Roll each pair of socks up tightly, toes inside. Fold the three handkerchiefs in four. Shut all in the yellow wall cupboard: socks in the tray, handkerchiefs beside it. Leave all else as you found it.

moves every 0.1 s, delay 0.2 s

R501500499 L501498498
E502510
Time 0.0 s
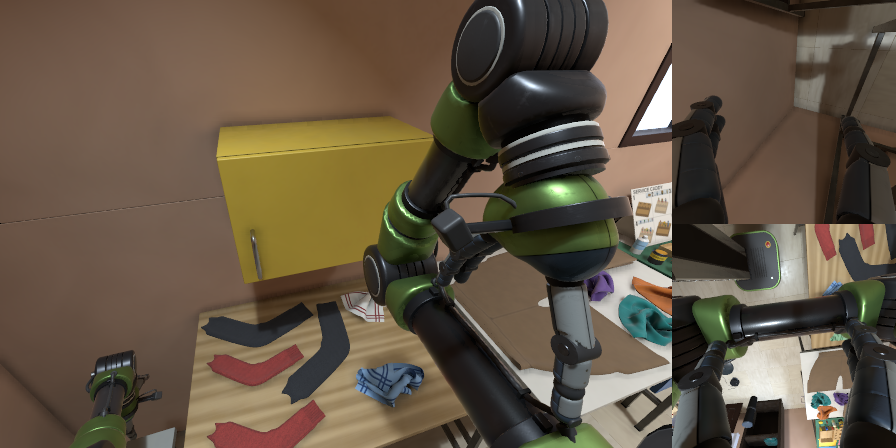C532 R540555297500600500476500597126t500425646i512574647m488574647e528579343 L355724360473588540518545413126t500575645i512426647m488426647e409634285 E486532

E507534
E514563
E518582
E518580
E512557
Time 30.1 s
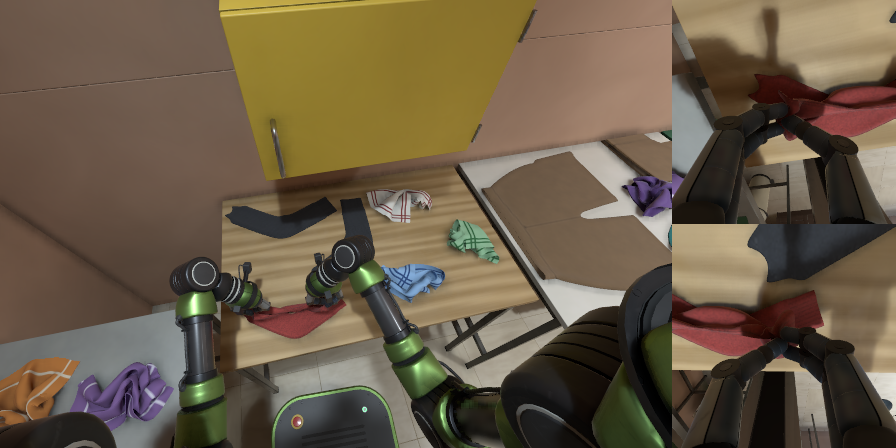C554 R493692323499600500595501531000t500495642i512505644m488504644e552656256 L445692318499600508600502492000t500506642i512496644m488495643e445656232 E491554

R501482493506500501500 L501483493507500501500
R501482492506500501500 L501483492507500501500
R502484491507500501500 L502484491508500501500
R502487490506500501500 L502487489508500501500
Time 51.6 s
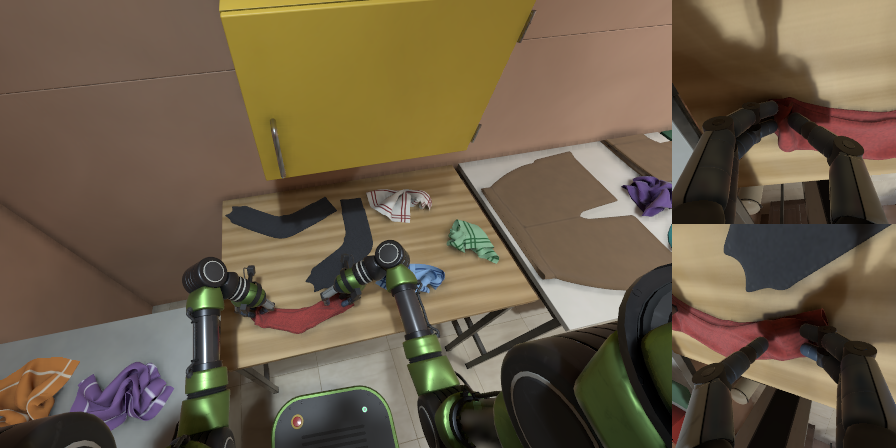C554 R497704329465593490589537527034t500474645i512525647m488525646e550657256 L441706323500600500600500497010t500512644i512485646m488486646e441657239 E491554

Rm500507502 L502502499t500488494i500512495m500512496
Lt500488494i500511495m500511496
L501502499t500487494i500512495m500512496
L501502499t500483491i500515494m500515494
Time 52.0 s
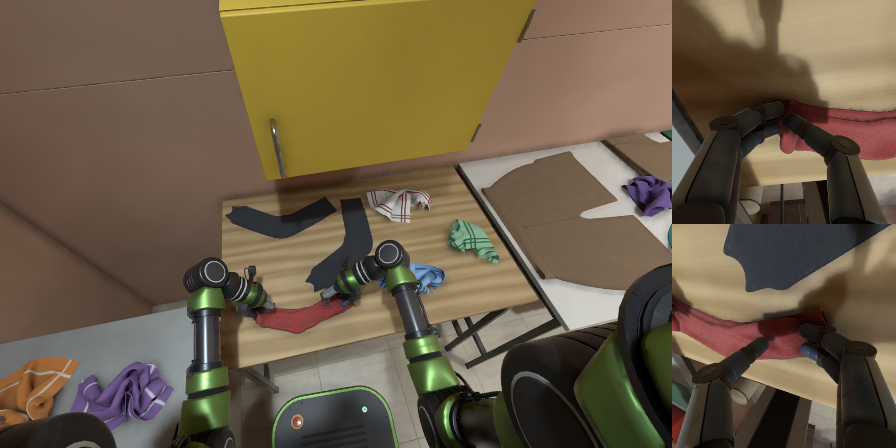C554 R497704329465593490589537527034t500474645i512525647m488525646e550657256 L442706323500600500600500496000t500508642i512492645m488491644e441657239 E491554

L502502499i500515493m500515493
hold
Lt500481489i500516492m500516492
L501503499t500477486i500520490m500519490
Lt500476485i500520489m500520489
L502502499
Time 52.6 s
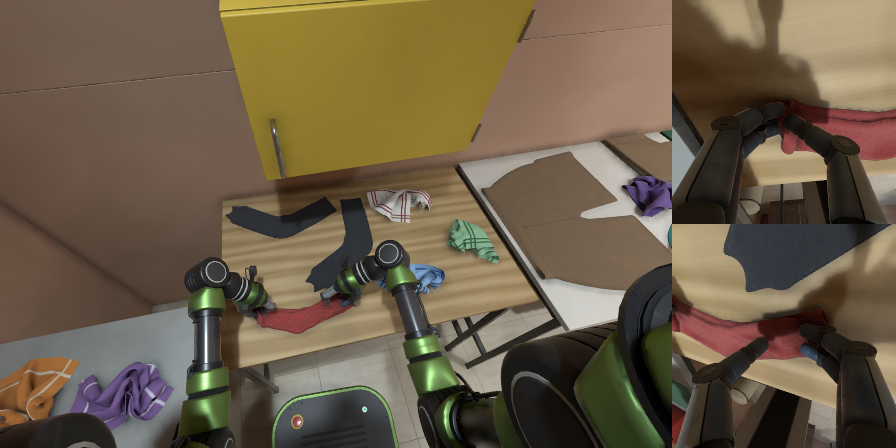C554 R497704329465593490589537527034t500474645i512525647m488525646e550657256 L442706323500600500600500497000t500507642i512493644m488493644e441657239 E491554

Ri500506501
Li500520489m500520490
L501503499
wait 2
R501498499 L501500499500500503500
R502492499m500507502 L502497499501501506500
R504488499499501502500 L503495499501501509500
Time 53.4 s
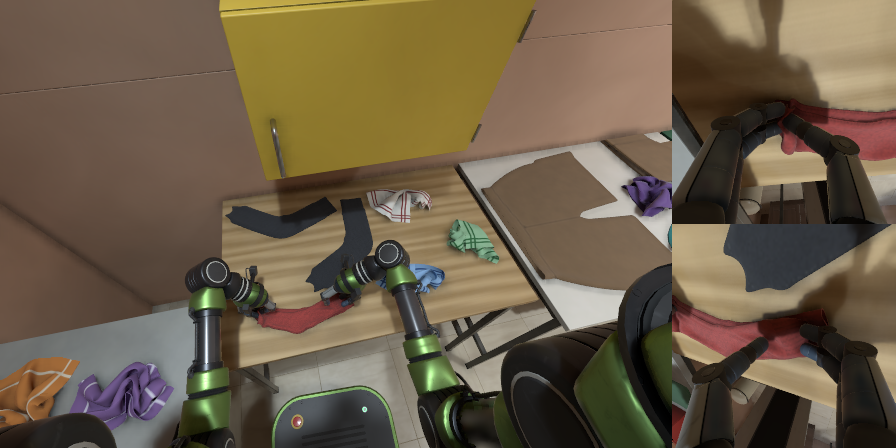C554 R497704329465593490589537527034t500474645i512525646m488525646e550657256 L442706323500600500600500496000t500507642i512493644m488493644e441657239 E491554

R505487499499501503500m500504501 L503493499501501511500
R507487500499501505500i500497499m500498499 L504492499501501512500
R507488500499501506500i500495499m500495498 L504492499501501512500
R509489501498501508500m500494498 L505493499501501513500
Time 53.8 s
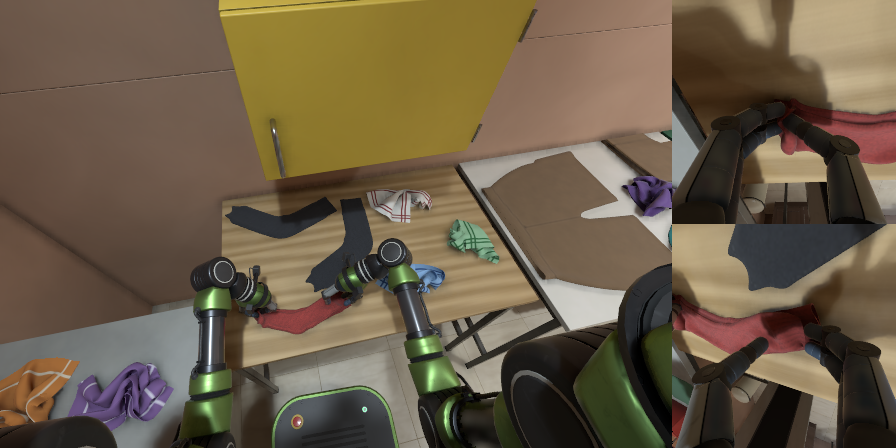C554 R502700327463592489589538526040t500474645i512530648m488531648e554656253 L446704320491600500600509496000t500507642i512493644m488493644e445656236 E491554

R510491501498501508500m500496499 L505493499501501513500
R511492502498501509500 L506494499501501514500
R512492503498501509500i500499500 L507495499501501514500
R513492503498501509500 L507496499501502514500
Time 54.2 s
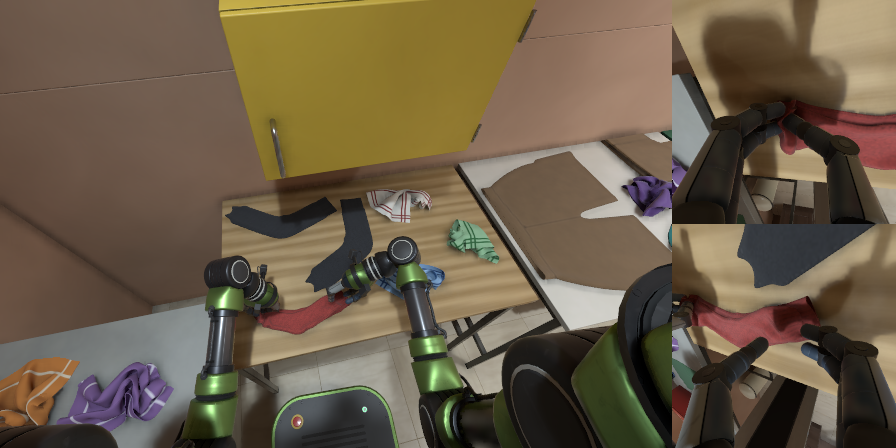C554 R504696327456589488586546524035t500474645i512526647m488526646e554656253 L447702321477597502597523495000t500507642i512493644m488493644e444656235 E491554

R514493503498502508500 L507497499501502514500m500520489
R515495503497501508500 L507497499501501514500
R515496503497501508500 L508498498501500514500
R516497503498501508500 L508499498501500514500
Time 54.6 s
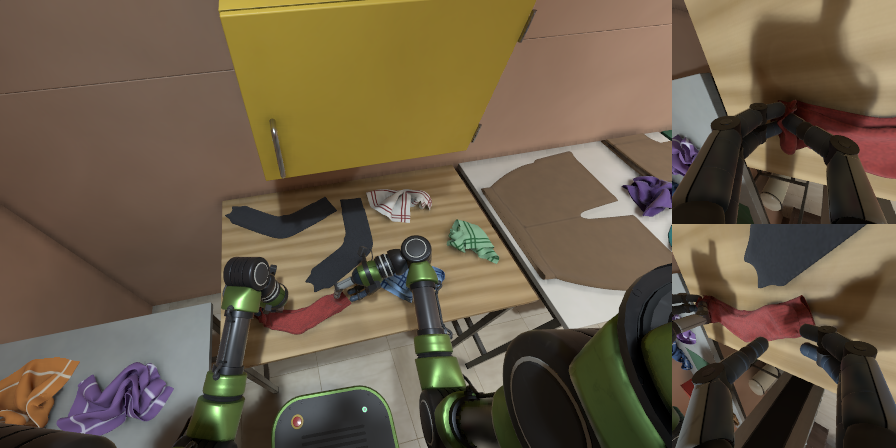C554 R508693329447584487581555522034t500474645i512525647m488525646e553656254 L449700320462592503592539493000t500506642i512493644m488493644e444656235 E491554

R516497503498501507500 L507500499501500514500
R515498503498501507500 L507500499501500514500
R514499503498501506500 L507500498502500514500
R510500502499501504500 L508500498502500514500
